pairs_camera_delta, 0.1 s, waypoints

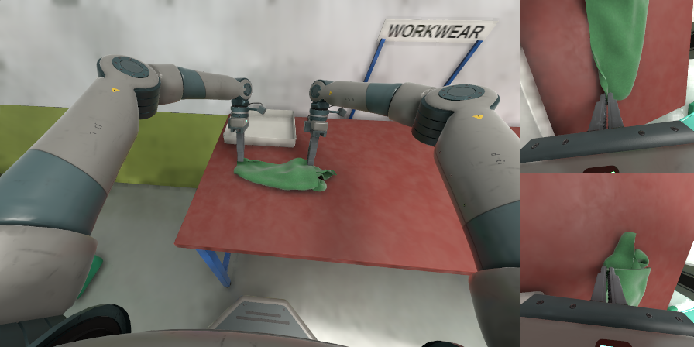R 204 -48 707, -4 90 44, -9 43 -90, 5. L -81 -65 726, -3 90 43, -9 43 -90, 4. Base. Head 5 47. Camera 521, 0 -68 -73

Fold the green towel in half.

R: position x=+1 y=+0 z=+5 rotation rx=+0.2 ry=+0.2 rz=-0.2 grip=-5 | L: position x=+1 y=+0 z=+4 rotation rx=+0.1 ry=-0.1 rz=+0.2 grip=-1 | base forward=+0 left=+0 turn_left=+0.0 | head pan=-0.6 tilt=-0.1
